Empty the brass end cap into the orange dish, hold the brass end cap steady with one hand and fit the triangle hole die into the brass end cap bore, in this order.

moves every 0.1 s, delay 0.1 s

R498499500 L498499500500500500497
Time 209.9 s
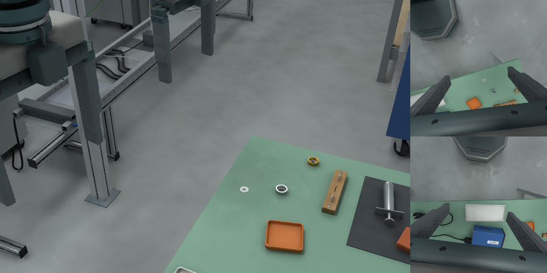C536 R453596366500600500557500582128e391524308 L492611461500600500557500582128e455529537

L501500501500502499500
L505502503501506497491
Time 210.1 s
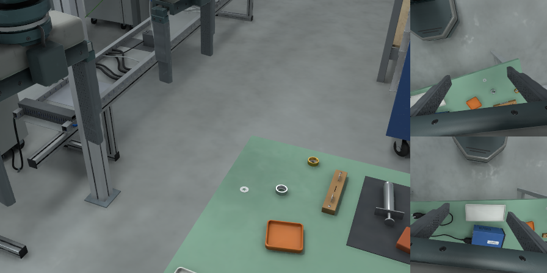C536 R453596366500600500557500582128e391524308 L492611461500600500557500582125e455529537

L512506506501513493500
L519510510502521489489
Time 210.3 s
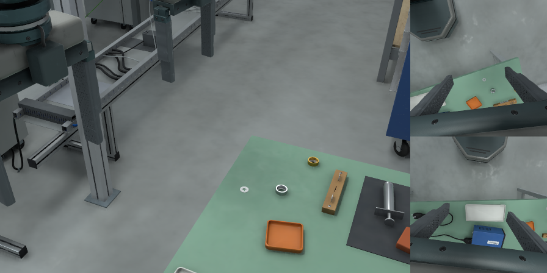C536 R453596366500600500557500582128e391524308 L493612462501600500559499581116e455529537

L527515513504529485500
L533518516506536481488
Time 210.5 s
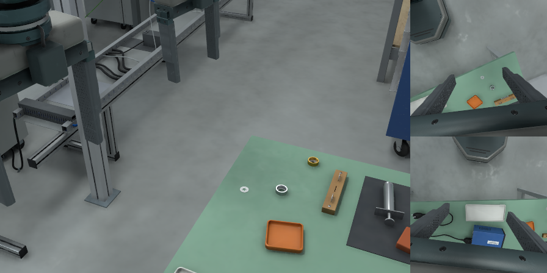C536 R453596366500600500557500582128e391524308 L496614463507600501568494573105e455531538

L537520517508540479500
L539521516510542478488
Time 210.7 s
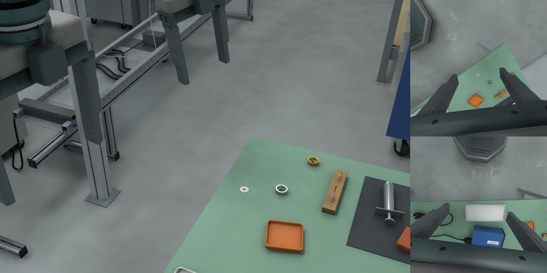C536 R453596366500600500557500582128e391524308 L502617466518598501580485558093e455535541

L539522516512542478500
L539522515514542478488
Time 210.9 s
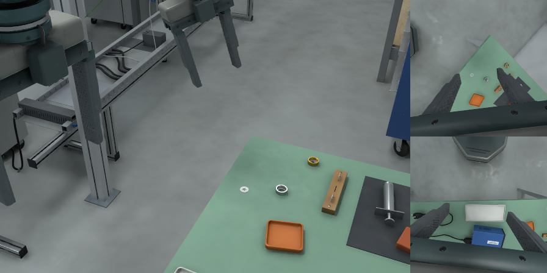C536 R453596366500600500557500582128e391524308 L508620469529596501589472537081e454542544

L539522513516542479500
L538523511518541479488
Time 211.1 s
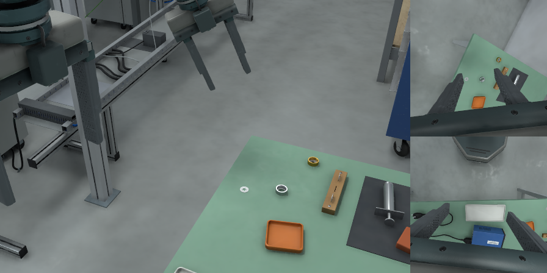C536 R453596366500600500557500582128e391524308 L515624471540592500591460513069e453549547

L537524509520541479500
L536525507521540479488
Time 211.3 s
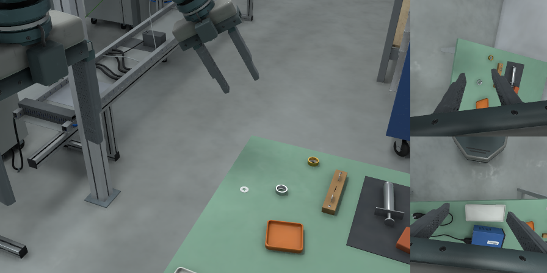C536 R453596366500600500557500582128e391524308 L521628473550587498586450489057e453554550

L536526506523539479500
L535527504524538479492
